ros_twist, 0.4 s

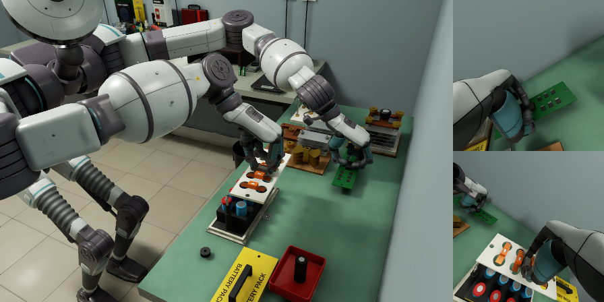R 778 -19 167, 1 0 -100, 100 -2 1, 9, tips 21 38 153, 24 79 154, 9 56 79. L 955 260 30, 6 1 -100, -100 -5 -6, 3, tips 25 -41 133, 28 -72 135, 9 -56 79. Base. Camera 1040 -680 674, -40 74 -54, 89 45 -5

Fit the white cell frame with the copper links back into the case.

right_twist: {linear: {x: -0.025, y: 0.000, z: -0.002}, angular: {x: 0.00, y: 0.00, z: -0.02}}
right_gripper: {position: 0.000}
right_thumb: {thumb_x: 0.000, thumb_y: 0.000, thumb_z: 0.000}
right_index: {index_x: 0.000, index_y: 0.000, index_z: 0.000}
right_middle: {middle_x: 0.000, middle_y: 0.000, middle_z: 0.000}
left_twist: {linear: {x: 0.000, y: 0.000, z: 0.000}, angular: {x: 0.00, y: 0.00, z: 0.00}}
left_gripper: {position: 0.000}
left_thumb: {thumb_x: 0.000, thumb_y: 0.000, thumb_z: 0.000}
left_index: {index_x: 0.000, index_y: 0.000, index_z: 0.000}
left_middle: {middle_x: 0.000, middle_y: 0.000, middle_z: 0.000}
cmd_vel: {linear: {x: 0.000, y: 0.000}, angular: {z: 0.000}}
